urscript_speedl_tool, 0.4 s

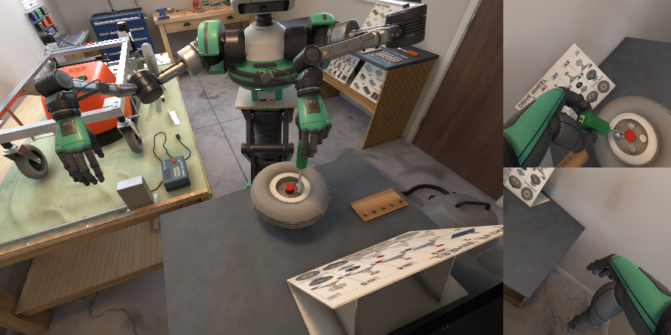R -448 408 471, 0 100 0, 39 0 -92, 95, tips 15 -8 124, 21 102 126, 4 102 125, -12 103 122, -27 100 104. L 113 411 497, -1 100 -1, -9 0 100, 22, tips 14 -28 124, 24 -67 125, 6 -63 125, -10 -41 58, -21 -40 52. Base. Camera 690, -5 69 73, 100 7 0

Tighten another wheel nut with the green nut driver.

speedl(in_tool([0.000, 0.000, 0.000, 0.00, 0.00, 0.00]), a=5) # right
rq_move(2) # right
set_thumb([0.000, 0.000, 0.000]) # right
set_index([0.000, 0.000, 0.000]) # right
set_middle([0.000, 0.000, 0.000]) # right
set_ring([0.000, 0.000, 0.000]) # right
set_little([0.000, 0.000, 0.000]) # right
speedl(in_tool([0.001, 0.000, -0.021, 0.00, 0.00, 0.00]), a=5) # left
rq_move(235) # left
set_thumb([0.002, -0.001, 0.000]) # left
set_index([0.000, 0.000, 0.000]) # left
set_middle([0.000, 0.000, 0.000]) # left
set_ring([-0.002, -0.003, -0.005]) # left
set_little([-0.001, -0.003, -0.003]) # left
set_base([0.000, 0.000, 0.000])
